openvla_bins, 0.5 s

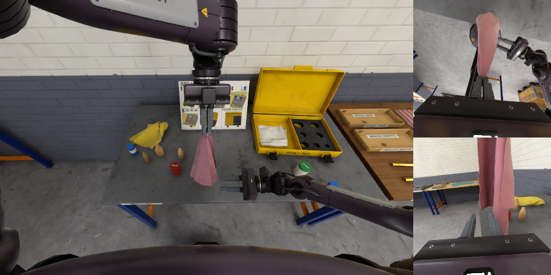R 65 180 620, -99 4 16, 7 -78 62, 28. L 0 -19 433, 0 93 37, 99 -5 13, 3. Base. Head 0 52. Camera 798, 0 -62 -79

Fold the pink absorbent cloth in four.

112 129 129 128 128 128 66 128 128 128 128 128 128 12 128 128 128 128 128
